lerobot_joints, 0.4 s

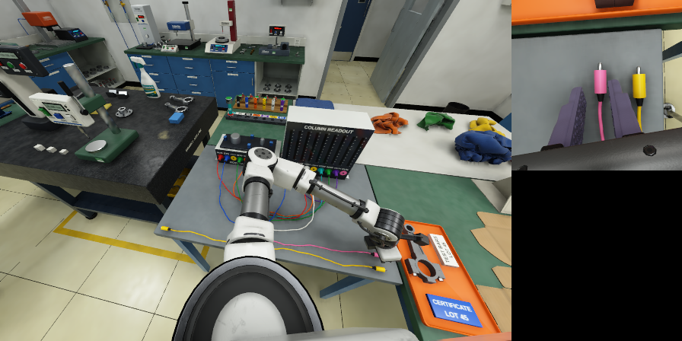R joints 2 83 103 123 -62 -62 -35, 404 -447 53, -4 -42 -91, -100 10 0, 24. Torso joints 681. Base. Camera 249 -6 671, 67 -5 -74, -8 -100 0
{"j1.pos": 1.8, "j2.pos": 82.6, "j3.pos": 103.2, "j4.pos": 122.8, "j5.pos": -62.2, "j6.pos": -62.0, "j7.pos": -34.9, "grip.pos": 22, "t1.pos": 680.6, "forward.pos": 0.0, "left.pos": 0.0, "turn_left.pos": 0.0}

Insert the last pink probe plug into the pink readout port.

{"j1.pos": 1.9, "j2.pos": 82.4, "j3.pos": 103.5, "j4.pos": 122.3, "j5.pos": -62.2, "j6.pos": -61.7, "j7.pos": -34.1, "grip.pos": 22, "t1.pos": 680.6, "forward.pos": 0.0, "left.pos": 0.0, "turn_left.pos": 0.0}
